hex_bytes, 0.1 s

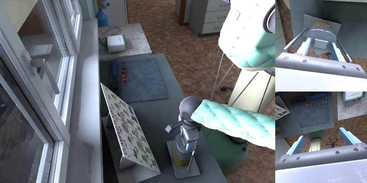R -36 272 1173, 0 100 0, -16 0 99, 110. L 174 722 439, 2 100 0, -14 0 99, 62. Camera 882, -3 69 72, 100 4 0

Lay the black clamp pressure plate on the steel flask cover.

8007FF8008008008000008027F97E1800800800703
